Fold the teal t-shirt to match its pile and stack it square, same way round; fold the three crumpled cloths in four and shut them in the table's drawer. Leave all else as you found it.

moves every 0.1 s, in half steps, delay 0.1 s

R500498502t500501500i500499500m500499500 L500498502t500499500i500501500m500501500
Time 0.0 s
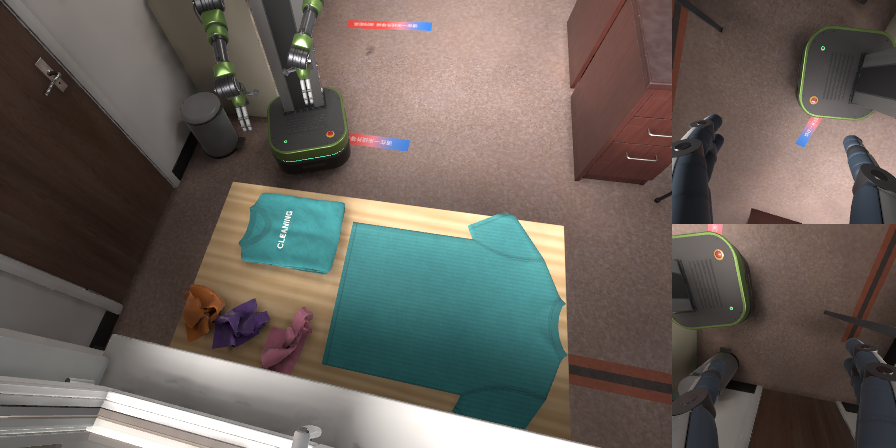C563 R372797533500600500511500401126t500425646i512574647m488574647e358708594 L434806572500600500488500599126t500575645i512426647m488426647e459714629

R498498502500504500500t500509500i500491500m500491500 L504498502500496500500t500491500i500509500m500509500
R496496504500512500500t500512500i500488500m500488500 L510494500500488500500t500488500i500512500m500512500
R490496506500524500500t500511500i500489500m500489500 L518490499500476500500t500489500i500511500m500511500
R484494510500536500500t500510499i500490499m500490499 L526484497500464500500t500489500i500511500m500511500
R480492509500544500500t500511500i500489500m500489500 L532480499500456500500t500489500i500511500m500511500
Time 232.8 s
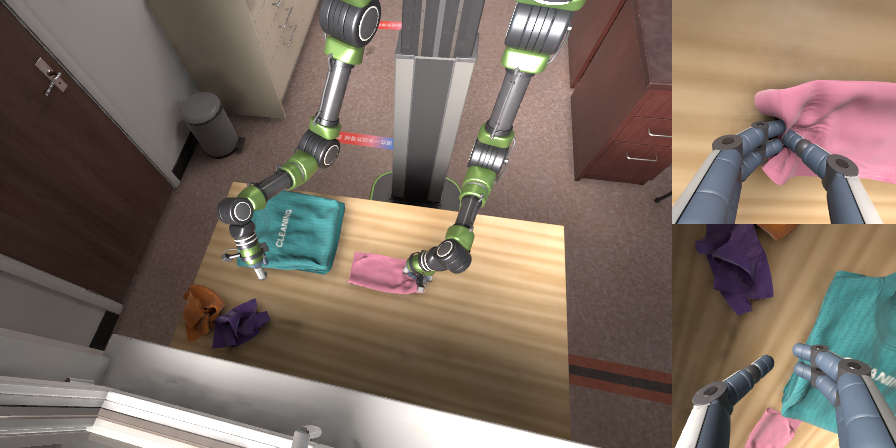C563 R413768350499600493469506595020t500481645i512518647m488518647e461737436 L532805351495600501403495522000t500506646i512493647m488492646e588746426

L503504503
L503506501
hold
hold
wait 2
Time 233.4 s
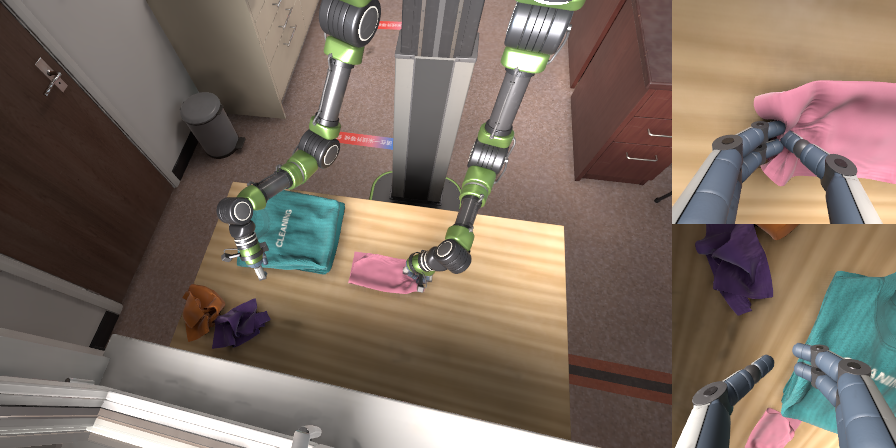C563 R413768350499600493469506595020t500481645i512518647m488518647e461737436 L532805351495600501403494522000t500505645i512494646m488493646e588746425

hold
hold
L503506503
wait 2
L501498502501500497500
L499488503500498494500
L495474504499498490500
L491460505498498486500
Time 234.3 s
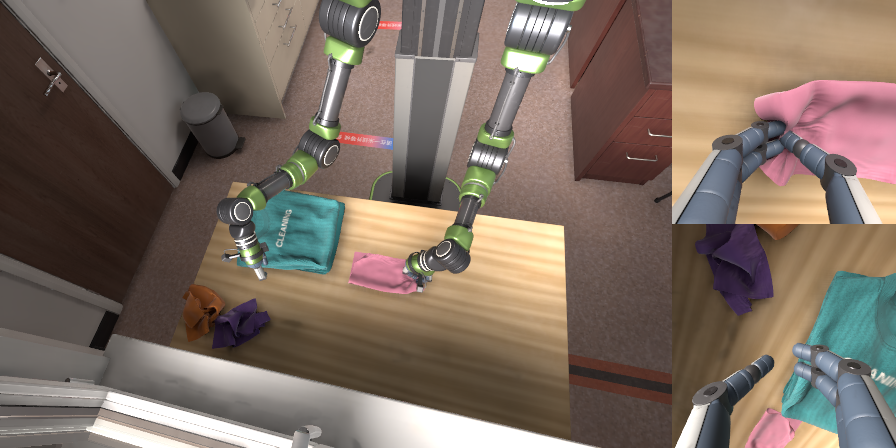C563 R413768350499600493469506595020t500481645i512518647m488518647e461737436 L532804351496600501402496522000t500504645i512494646m488494645e588746425

L485454505497500484500t500474482m500517491
L476454505497500484500
L469458508497500484500
L467460508496500487500
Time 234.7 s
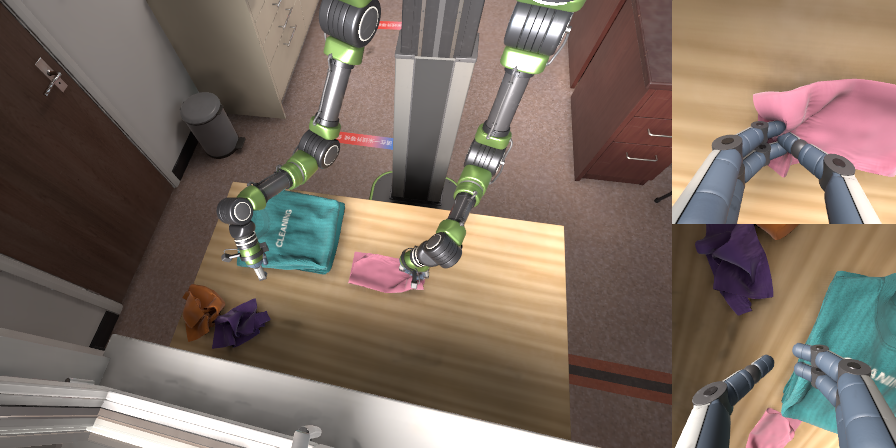C563 R413768350499600493469506595020t500481645i512518647m488518647e461737436 L529797352505600500402505521000t500502644i512493646m488498644e585746425

L467460508496500487500
L469462508496500487500
L473466506498500488500
L478474505499500490500
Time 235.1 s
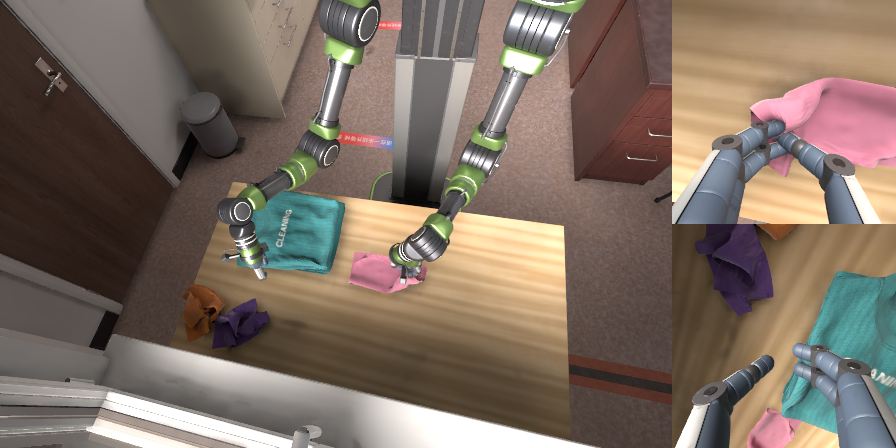C563 R413768350499600493469506595020t500481645i512518647m488518647e461737436 L523791353513599497403513521000t500502644i512493646m488498644e581744423

L487484506
hold
hold
L503498501
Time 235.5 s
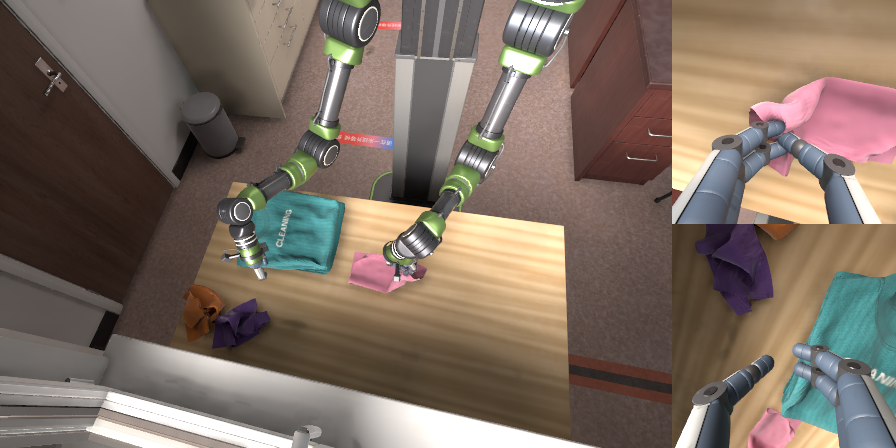C563 R413768350499600493469506595020t500481645i512518647m488518647e461737436 L521788353517599497404517521000t500502644i512493646m488498644e578743421

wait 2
L496494501497500497500
L489488504496500495500
L479478507497500490500
L473472508496500489500
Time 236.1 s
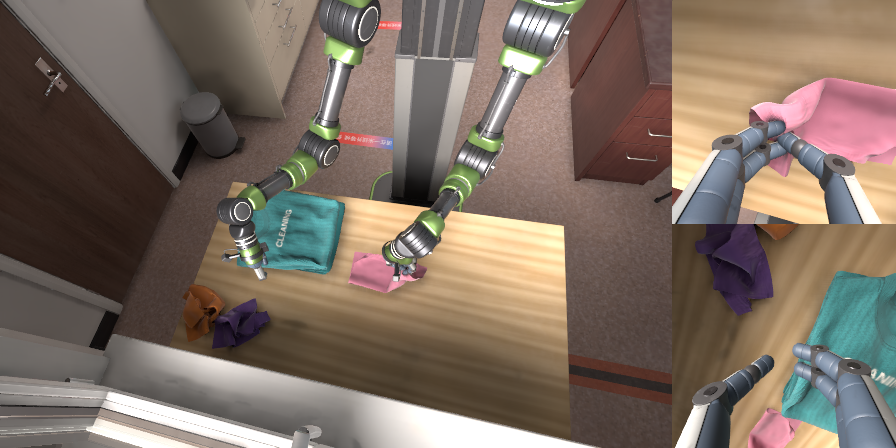C563 R413768350499600493469506595020t500481645i512518647m488518647e461737436 L520788353518598496404518521000t500502644i512493646m488498644e578743421

L469468509496500487500
L465466509496500487500
L463470509495500485500
L459478510495500483500
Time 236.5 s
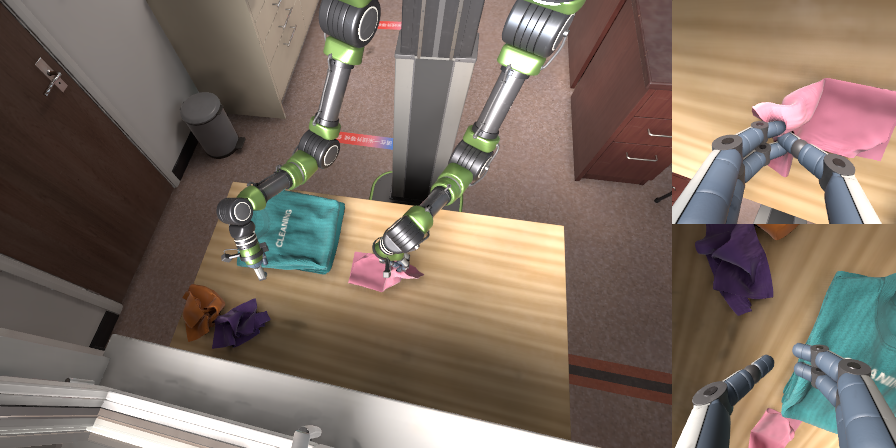C563 R413768350499600493469506595020t500481645i512518647m488518647e461737436 L515783354525597494406526521000t500502644i512493646m488498644e573741419

L457494511494500481500
L457508511495500478500
L459520510495500478500
L459524510495500478500
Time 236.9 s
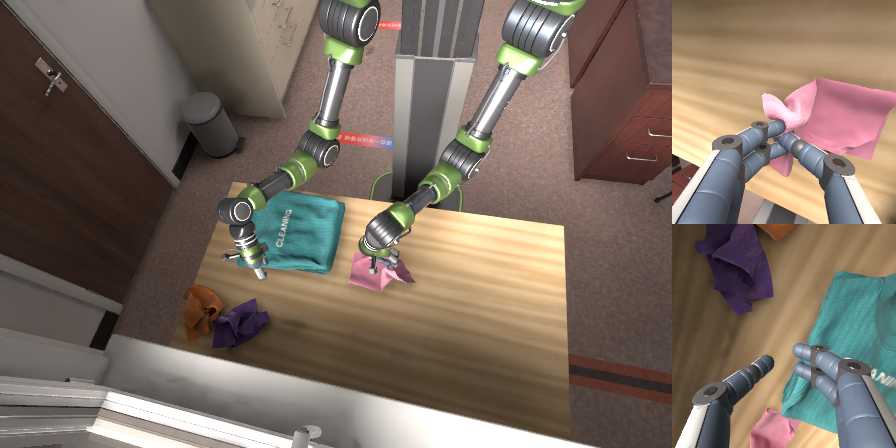C563 R413768350499600493469506595020t500481645i512518647m488518647e461737436 L509781356535593492409536520000t500502644i512493646m488498644e565737417

L461526510494500481500
L462528512494500481500
L464530511494500481500
L466532511496500480500
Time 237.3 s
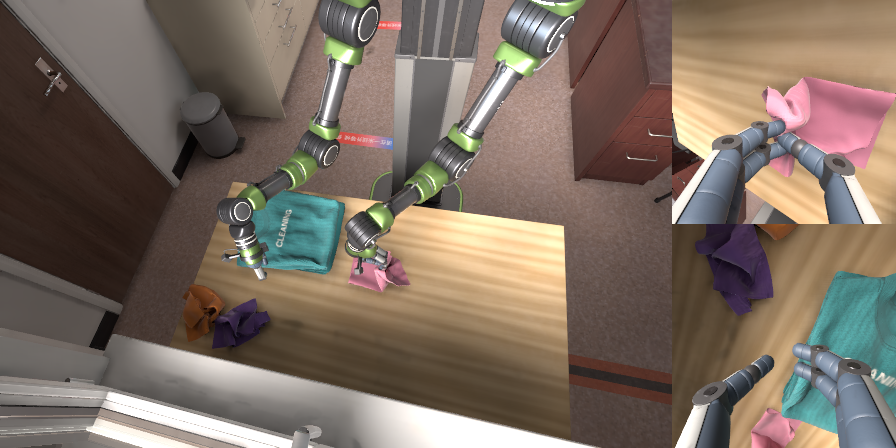C563 R413768350499600493469506595020t500481645i512518647m488518647e461737436 L502786357547588490414548518000t500502644i512493646m488498644e557733416

L467534508496500480500
L469536508496500480500
L469536508494500481500
L469534508495500483500
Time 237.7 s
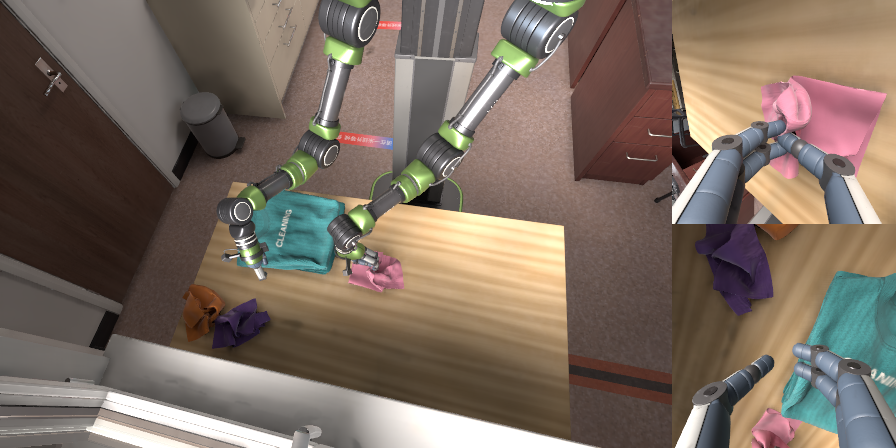C563 R413768350499600493469506595020t500481645i512518647m488518647e461737436 L496791358557581488421558517000t500502644i512493646m488498644e548725413

L475528506496500487500
L483520507497500490500
hold
hold
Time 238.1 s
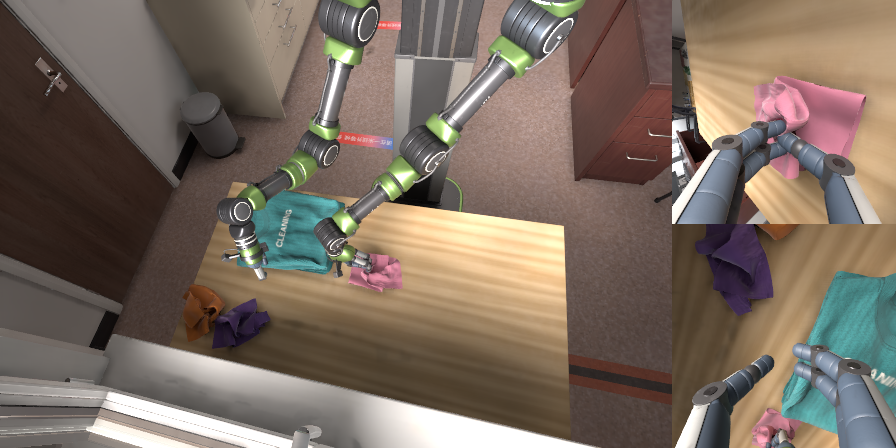C563 R413768350499600493469506595020t500481645i512518647m488518647e461737436 L491797359565575486426566515000t500502644i512493646m488498644e535710409

hold
hold
L506496505
hold
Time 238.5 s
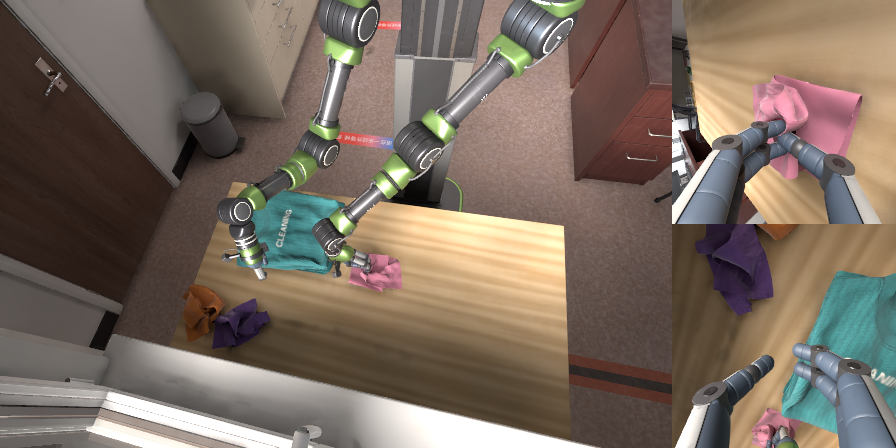C563 R413768350499600493469506595020t500481645i512518647m488518647e461737436 L491797359565575486427567515000t500502644i512493646m488498644e532705407

hold
hold
hold
hold
L508492500501500502500
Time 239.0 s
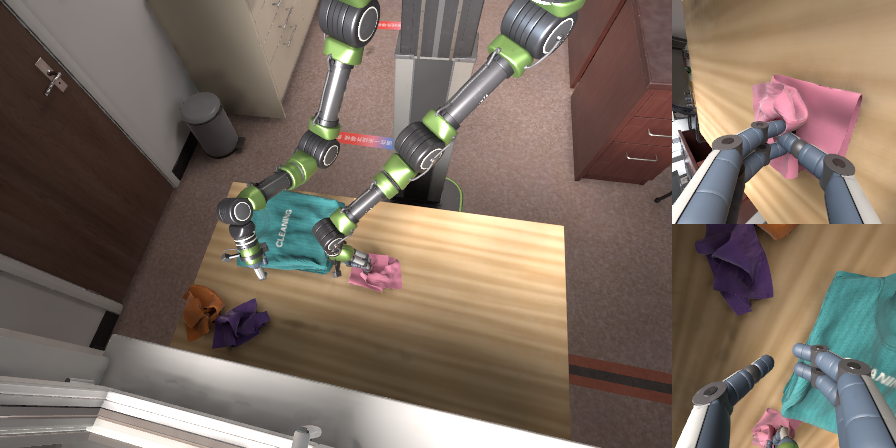C563 R413768350499600493469506595020t500481645i512518647m488518647e461737436 L491797359565575486427567515000t500502644i512493646m488498644e533706408

L516484499502500506500
L529472499504500511500
L537462499503500516500
L543456497503500516500
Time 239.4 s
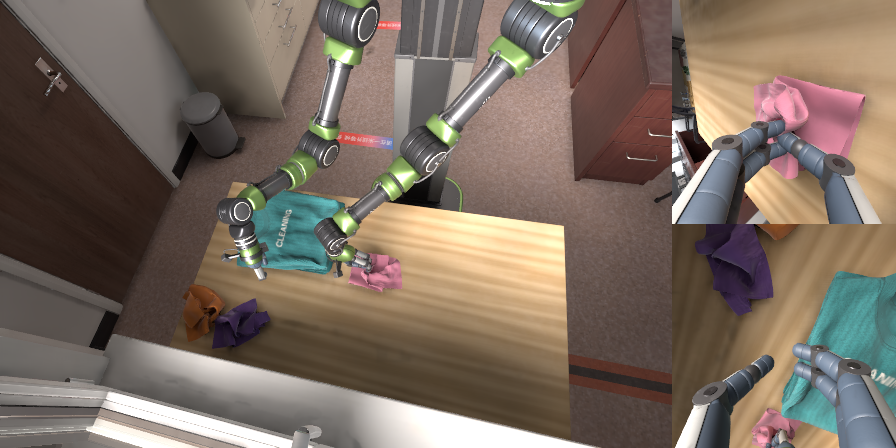C563 R413768350499600493469506595020t500481645i512518647m488518647e461737436 L492796359563577486425564516000t500502644i512493646m488498644e539715410

L543456497503500516500
L542458495505500515500
L542460495505500517500
L544462493505500517500
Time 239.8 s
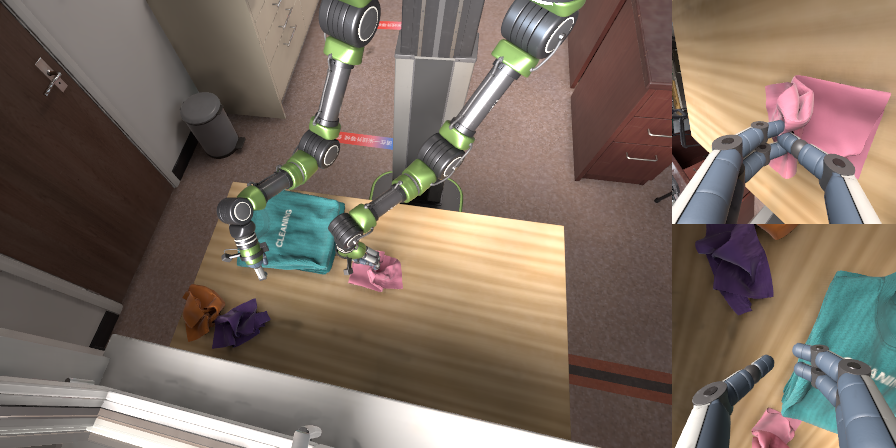C563 R413768350499600493469506595020t500481645i512518647m488518647e461737436 L498789358555583488419556517000t500502644i512493646m488498644e551728415

L548466492503500516500
L550470491503500516500
L552474492503500516500
L552480492505500515500
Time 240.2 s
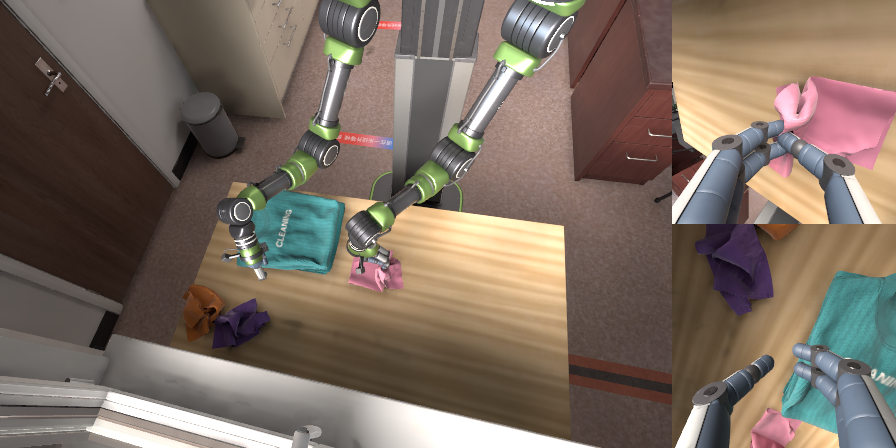C563 R413768350499600493469506595020t500481645i512518647m488518647e461737436 L505783357546588490414547519000t500502644i512493646m488498644e560734416

L554490492502500514500
L553504490504500513500
L551516490502500512500
L550522491504500511500
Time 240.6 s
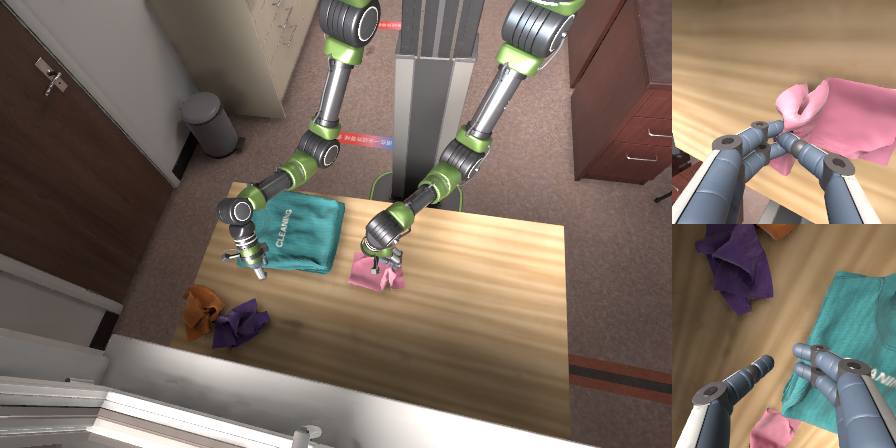C563 R413768350499600493469506595020t500481645i512518647m488518647e461737436 L514781355538592491410539520000t500502644i512493646m488498644e567738418

L550526493501500510500
L546528492503500510500
L544532493503500510500
L540536494502500508500
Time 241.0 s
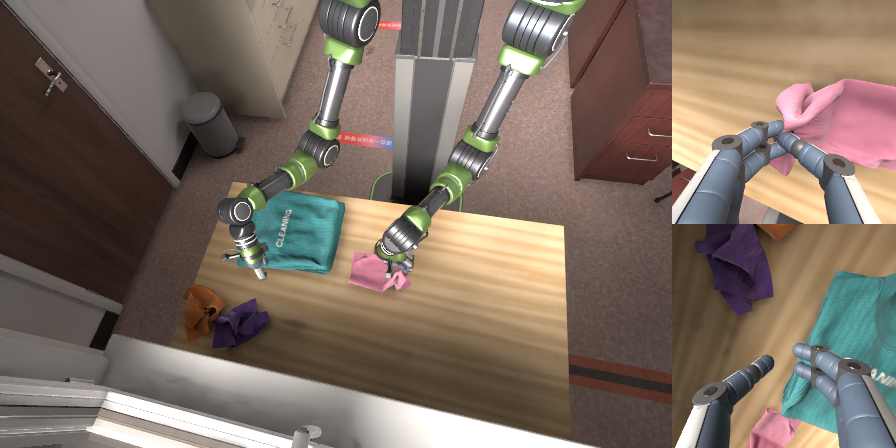C563 R413768350499600493469506595020t500481645i512518647m488518647e461737436 L521786354532594493408533520000t500502643i512493646m488498644e574742420

L538540495500500508500
L536540495500500506500
L534542496500500506500
L529534497
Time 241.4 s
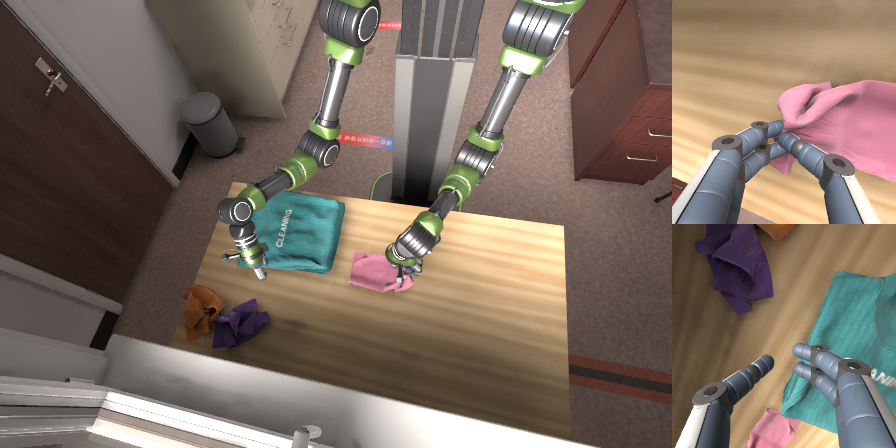C563 R413768350499600493469506595020t500481645i512518647m488518647e461737436 L527792352528596494406529521000t500501643i512493646m488498644e579744422

L523528499501500504500
L515516500
hold
hold
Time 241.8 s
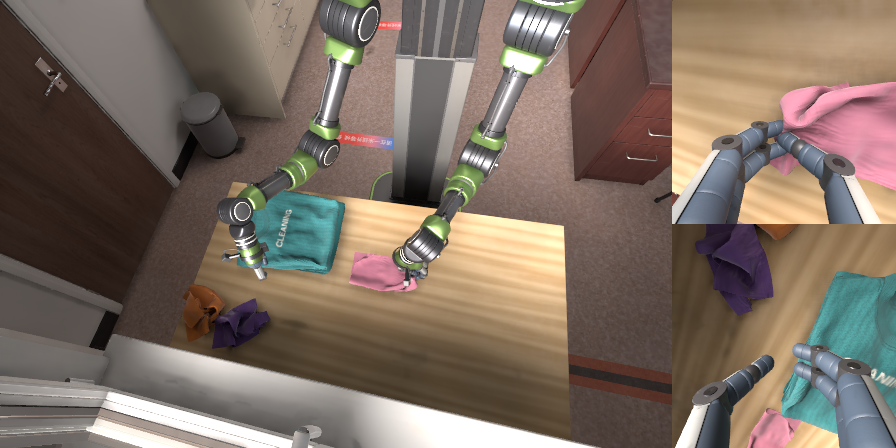C563 R413768350499600493469506595020t500481645i512518647m488518647e461737436 L531797352526596494406526521000t500501643i512493646m488498644e581745423

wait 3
Lt500480487i500518490m500512493
Lt500498496i500504496m500498499
Lt500516501i500490500m500485502
Lt500520503i500486501m500483503
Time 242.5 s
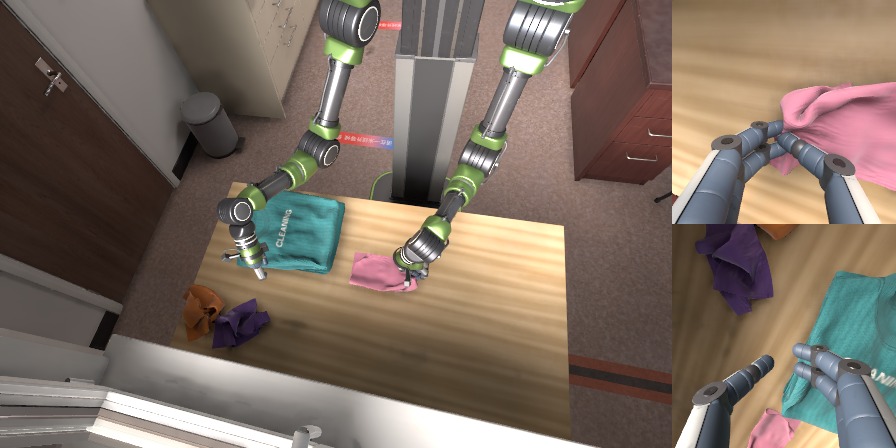C563 R413768350499600493469506595020t500481645i512518647m488518647e461737436 L531798352526596494406526521000t500502643i512493646m488497644e581745424

Lt500521503i500485501
Lt500510502i500492501
Lt500503500i500498500
Lt500499500
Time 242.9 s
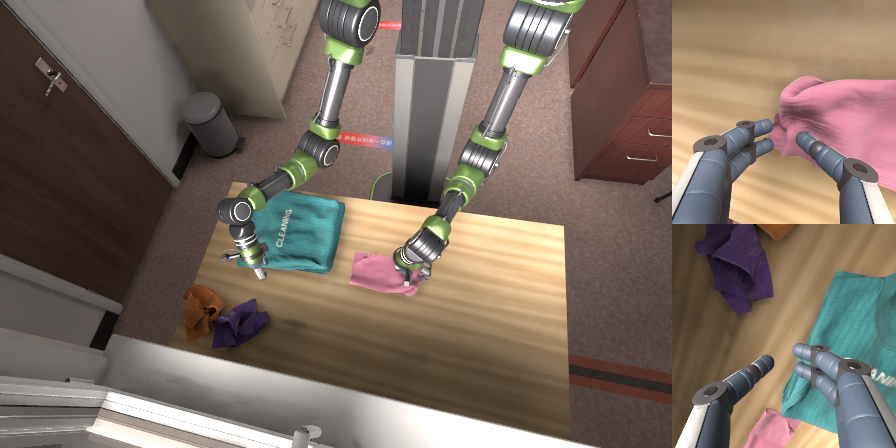C563 R413768350499600493469506595020t500481645i512518647m488518647e461737436 L531798352526596494406526521026t500523646i512479646m488481647e581745424

Lm500499500
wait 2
R520498504501494502500t500494500i500506500m500506500 L504494501501498502500
R540500507501488502500t500492500i500508500m500508500 L504490501499498504500
R570504510501478502500 L506482500500496506500
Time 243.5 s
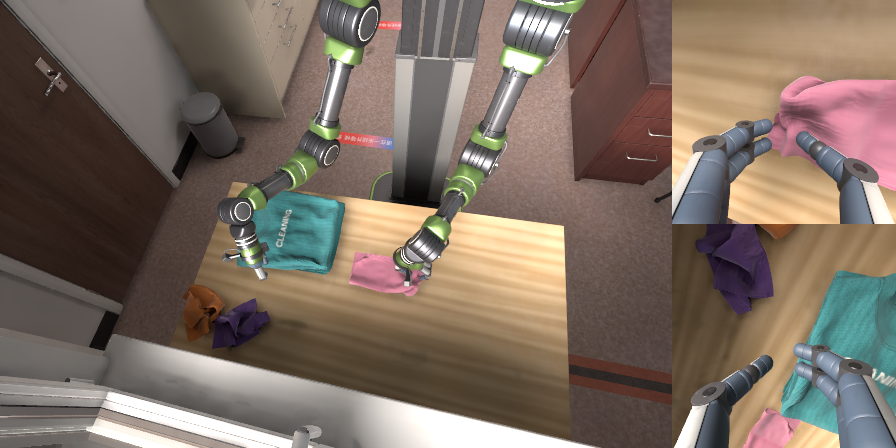C563 R415768351498600494468506595025t500478646i512520647m488520647e461737436 L531797352525597495406526520025t500522645i512479646m488480647e581745424

R593504511503472501500 L508478500500494506500
R609506512503466501500 L510474499500494506500
R613506513503464501500 L510474499500492506500
R613508513503464501500 L510474499500492508500
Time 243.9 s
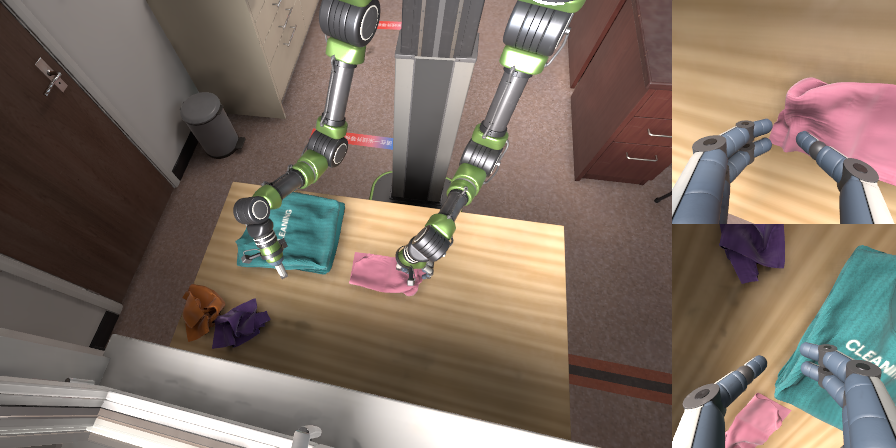C563 R429769352498600494453504588035t500473646i512526647m488526647e467740439 L532794351522597495404523518025t500522645i512479646m488480647e582745424

R613510513504464501500 L511474501500492508500
R611512514504464501500 L515472502499490511500
R609516514504462501500 L520470504499486511500
R607522515504460499500 L529468506500480513500
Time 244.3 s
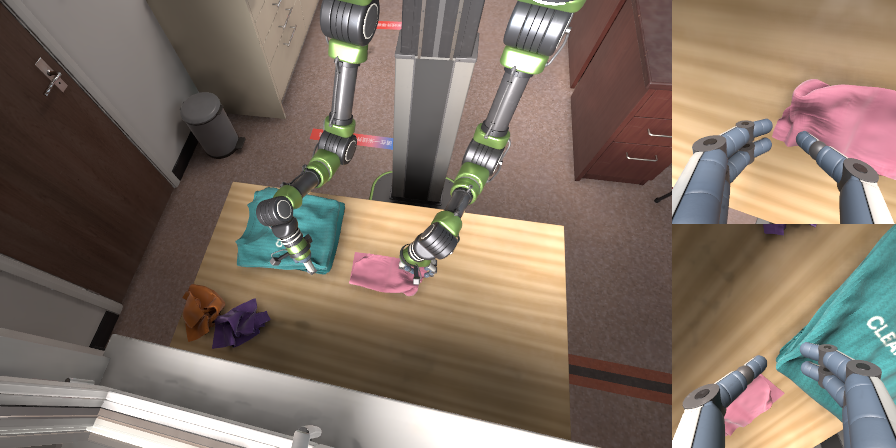C563 R448771354498600496436502577036t500473646i512526647m488526647e474743442 L534790351517598496402518513025t500522645i512479646m488480647e584746425

R603528514504458499500 L536466510500474515500
R599532515504458499500 L543466512501468516500
R595534515504458499500 L546466513501466516500
R589536516504458499500 L548468512501466516500
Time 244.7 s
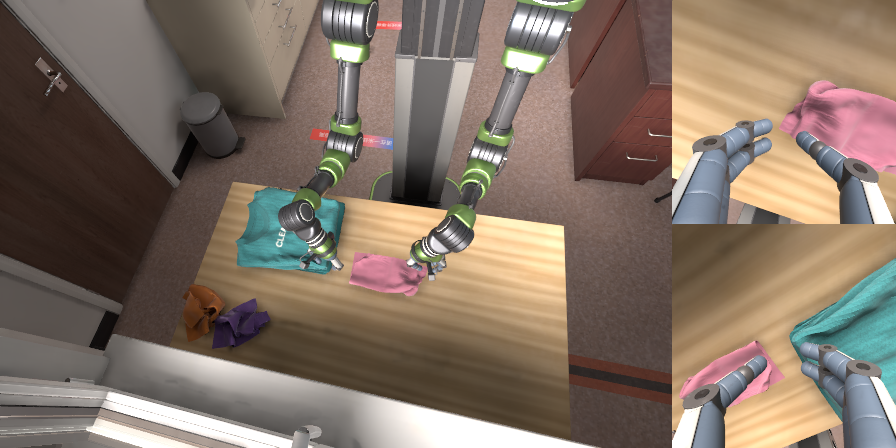C563 R464776356499600498420500559036t500473646i512526647m488526647e480745445 L540784353509600498400509497025t500522646i512479646m488480647e588747429

R582538514504460499500 L548470512501468516500
R573540513502464499500 L546472515503466516500
R562544510502470499500 L547478517505464515500
R547546511500476500500 L546482519505464517500
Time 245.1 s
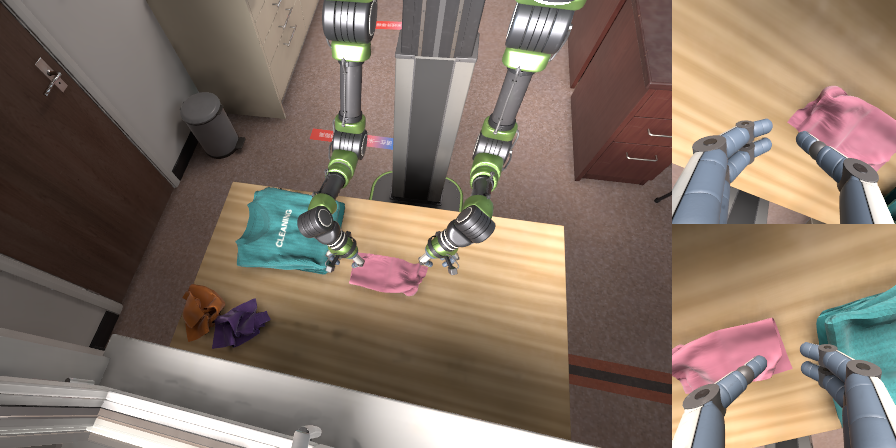C563 R478783358499600499408499540036t500473646i512526647m488526647e484746447 L547779355500600500402500478025t500522645i512479646m488480647e593749435

R532548509500480500500 L546486519505464517500
R525548507500480500500 L544488520507464517500
R521548506500482500500 L542490521507464517500
R518542505500484500500 L536492516507468515500
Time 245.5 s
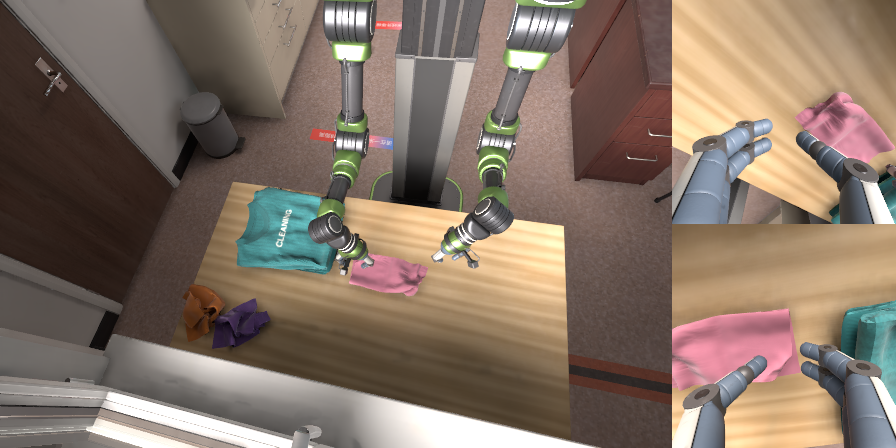C563 R484791360499600500404499528036t500473646i512526647m488526647e486747448 L554777358489599503410491458025t500522645i512479646m488480647e597750442

R514532504500488500500 L529494514505476511500
R508518504 L518496509504486505500
R503508503
L503498503500498500500
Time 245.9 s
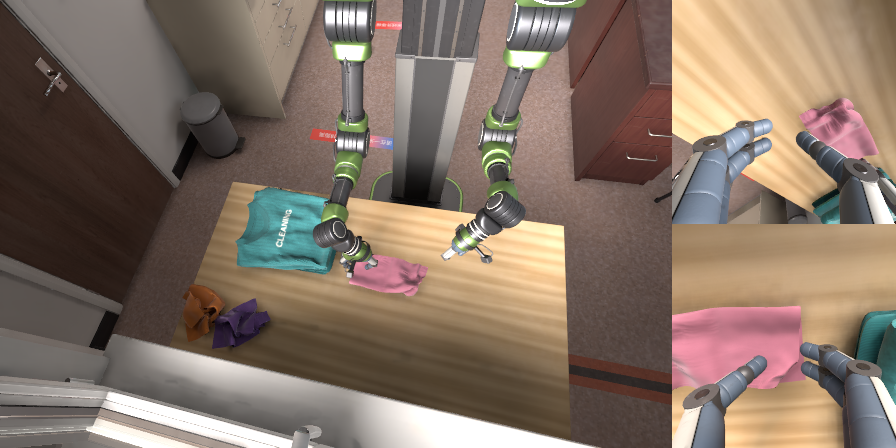C563 R486796360499600500402499522036t500473646i512526647m488526647e486747448 L559776360483598504417488446025t500522645i512479646m488480647e599751447

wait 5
R498498501
hold
hold
hold
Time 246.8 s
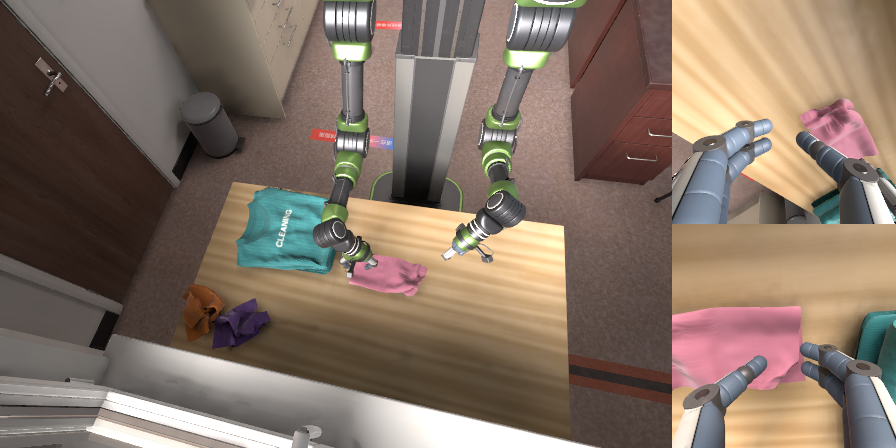C563 R486796360499600500402499522036t500473646i512526647m488526647e486747448 L559776360483598504417488446025t500522645i512479646m488480647e599751448

R500520506499498496500
R499536509498498494500
R499538509
hold
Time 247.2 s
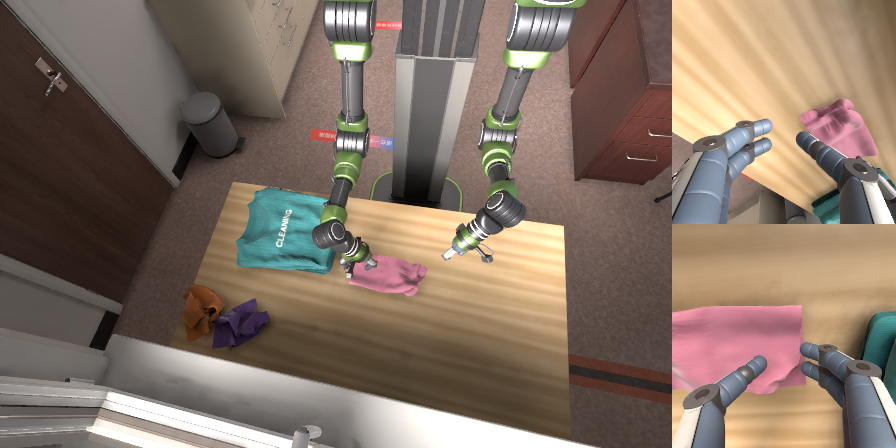C563 R485800361501600499402501521036t500473646i512526647m488526647e486747449 L559776360483598504417488446025t500522645i512479646m488480647e599751448

hold
R501500502500500500500
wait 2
R500504500
R498514501
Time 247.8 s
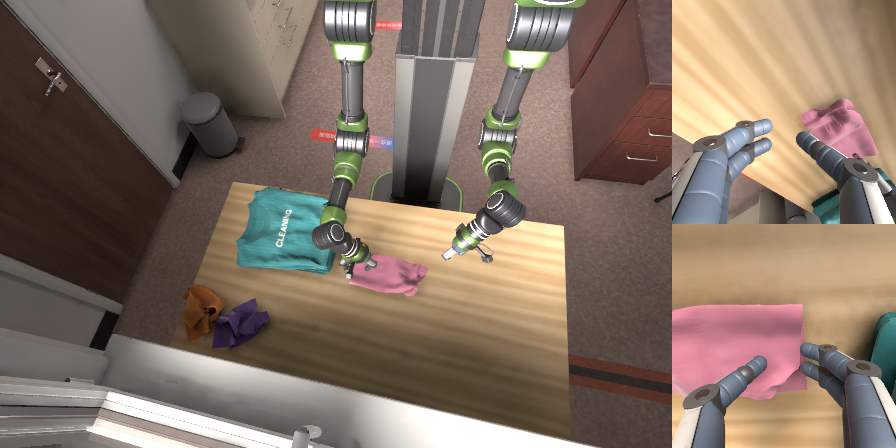C563 R485802361502600499402502521036t500473646i512526647m488526647e486747449 L559776360483598504417488446025t500522645i512479646m488480647e599751448

R498520501
R501518502
R501512502
R501510502
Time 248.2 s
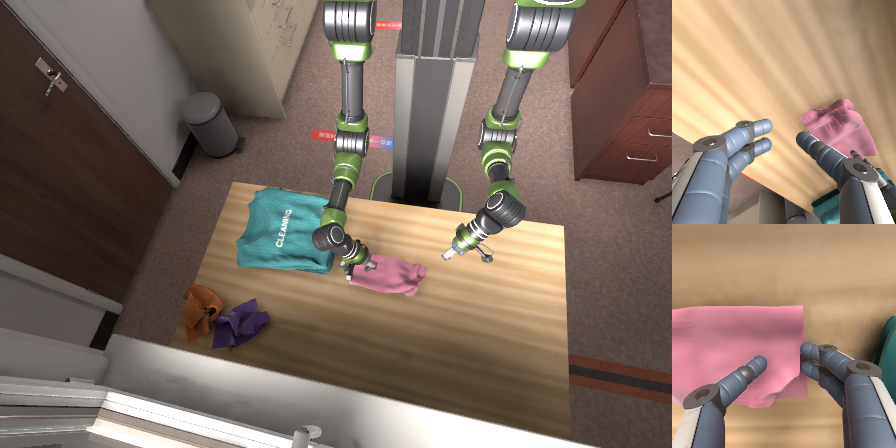C563 R485805361502600499402502521036t500473646i512526647m488526647e486747449 L559776360483598504417488446025t500522645i512479646m488480647e599751448

R501510502
hold
R501508502502500499500
R501506502
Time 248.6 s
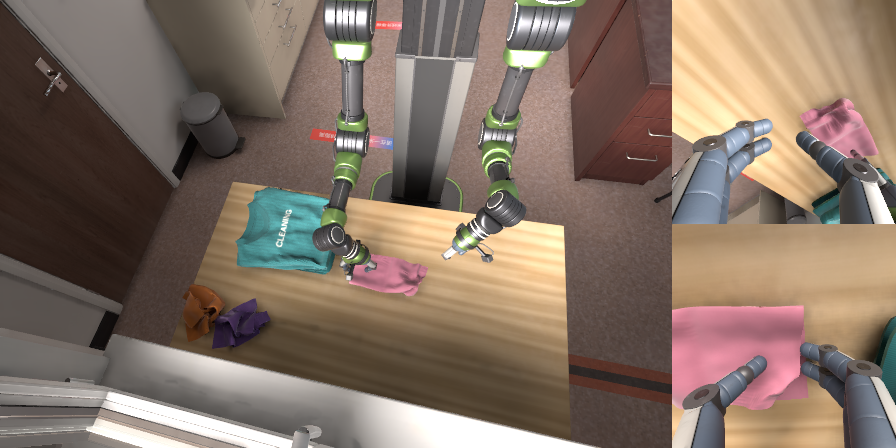C563 R485805361501600499402501521036t500473645i512526646m488526646e486747449 L559776360483598504417487446025t500522645i512479646m488480647e599751448

Rm500501501
Ri500501501
hold
hold
Rt500501500
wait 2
R501506502500500500500
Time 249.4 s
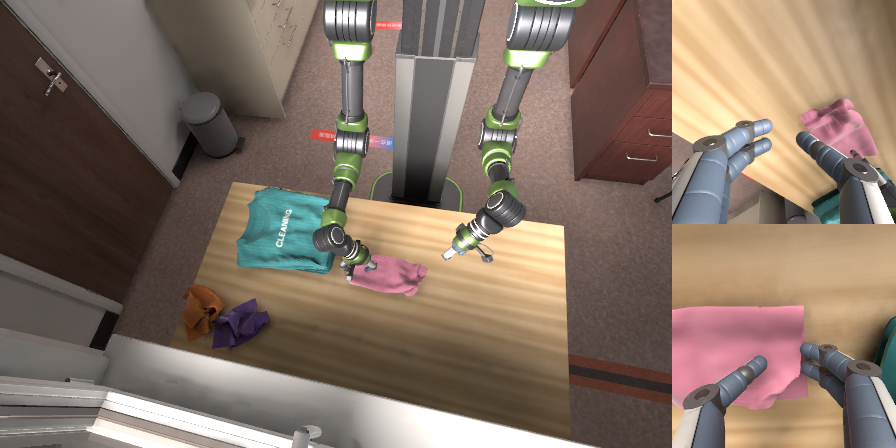C563 R485805361501600500402501521035t500473645i512526646m488526646e486747448 L559776360483598504417487446025t500522646i512479646m488480647e599751447

R501506502501500504500
hold
hold
Ri500501500
hold
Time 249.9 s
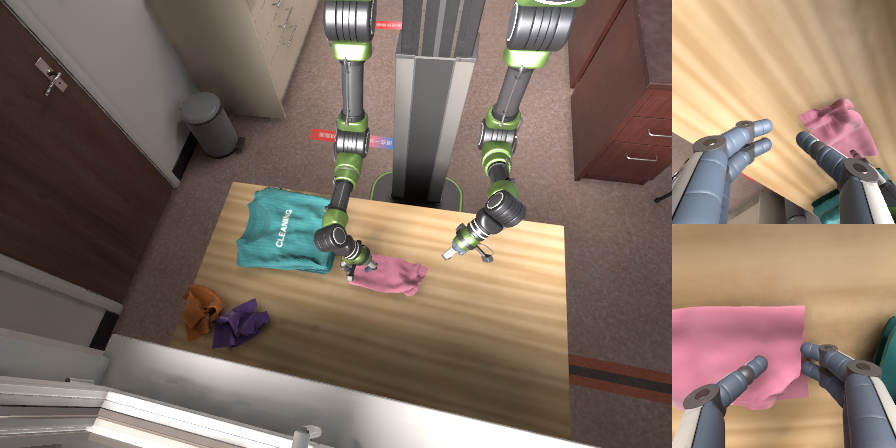C563 R485805361500600501402500521036t500473645i512526647m488526647e486747448 L559776360483598504417488446025t500522645i512479646m488480647e599751447

Rt500499500
hold
hold
Rt500499501
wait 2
Rt500504500i500495500m500495500
Rt500505500
Ri500495500m500495500
Rt500505500i500495500m500495500
Rt500504500i500495500m500495500
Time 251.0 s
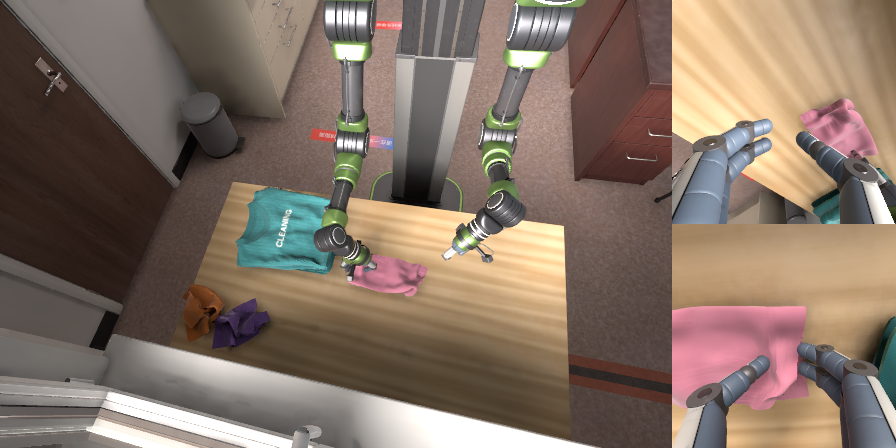C563 R485805360500600500402500521028t500476645i512522647m488522647e486747448 L559776360483598504417488446025t500522645i512479646m488480647e599751447

Rt500504500i500495500m500495500
Rt500504500i500495500m500495500
Rt500504500i500495500m500495500
Rt500504500i500495500m500495500
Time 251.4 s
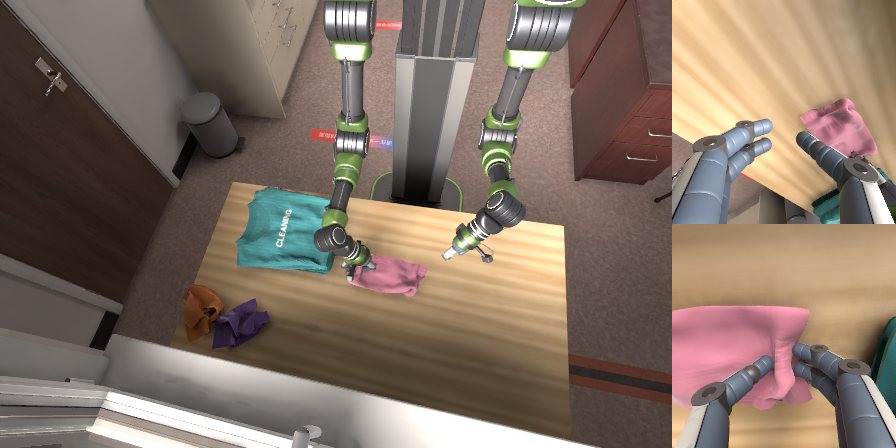C563 R485805360500600500402500521019t500481645i512517646m488517647e486747448 L559776360483598504417488446025t500522645i512479646m488480647e599751447

R499506504t500504500i500495500m500495500
Ri500495500m500495500
Rt500503501i500495500m500495500
R499508504t500503501i500495500m500495500
